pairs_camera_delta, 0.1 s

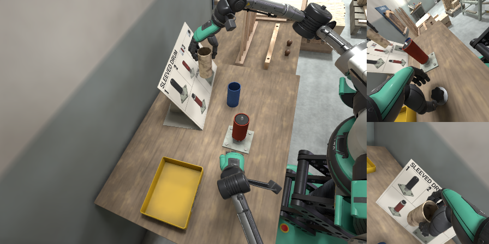R 82 -256 774, 14 56 82, -99 2 16, 48, tips 14 14 124, 21 78 126, 5 77 125, -12 70 122, -28 72 109. L 182 177 700, 13 55 83, -18 83 -52, 54, tips 15 -13 124, 21 -82 125, 4 -83 125, -12 -83 122, -27 -82 111. Base. Camera 775, -14 -55 -82

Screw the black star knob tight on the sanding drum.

R: position x=+0 y=+0 z=+0 grip=-15 thumb thumb_x=+2 thumb_y=+24 thumb_z=-4 index index_x=+0 index_y=-14 index_z=-2 middle middle_x=+1 middle_y=-10 middle_z=-2 ring ring_x=+0 ring_y=+0 ring_z=+0 little little_x=+0 little_y=+0 little_z=+0 | L: position x=+1 y=+8 z=+9 rotation rx=+0.0 ry=+0.8 rz=+1.4 grip=+3 thumb thumb_x=+0 thumb_y=+3 thumb_z=+0 index index_x=+0 index_y=-2 index_z=+0 middle middle_x=+0 middle_y=+0 middle_z=+0 ring ring_x=+0 ring_y=+0 ring_z=+0 little little_x=-1 little_y=-3 little_z=-2 | base forward=+0 left=+0 turn_left=+0.0
